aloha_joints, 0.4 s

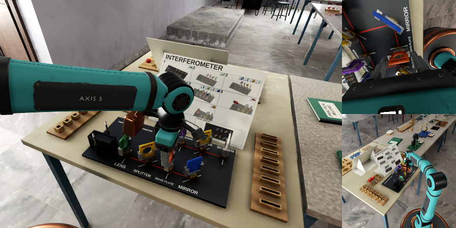R joints 25 -6 112 0 73 -131, 543 -219 98, 0 0 -100, -96 -29 0, 66. Base. Camera 200 -468 580, 64 47 -61, 61 -79 3
[0.429, -0.096, 1.956, 0.005, 1.279, -2.291, 0.60, 0.000, 0.000, 0.000]

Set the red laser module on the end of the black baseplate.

[0.427, -0.103, 1.928, 0.005, 1.315, -2.290, 0.60, 0.000, 0.000, 0.000]
